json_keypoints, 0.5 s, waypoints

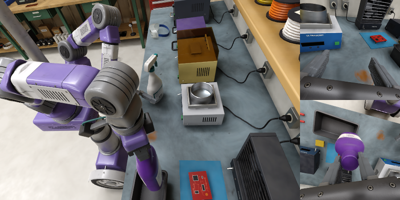R 484 -417 1221, 0 0 -100, -40 92 0, 38. L 445 -125 1002, 85 -36 -38, -39 -92 0, 94. Camera 590 -604 1635, -17 63 -75, 98 7 -16
{"right": {"points": [484.1, -417.1, 1340.9, 495.7, -443.4, 1220.8, 472.3, -390.1, 1221.0]}, "left": {"points": [342.8, -82.0, 1046.7, 423.3, -177.5, 1001.7, 467.3, -72.5, 1001.5]}}

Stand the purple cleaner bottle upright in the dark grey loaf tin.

{"right": {"points": [465.2, -468.5, 1340.4, 470.2, -492.3, 1220.4, 458.9, -444.6, 1220.5]}, "left": {"points": [342.5, -81.2, 1046.8, 422.9, -176.9, 1001.9, 467.1, -72.0, 1001.7]}}
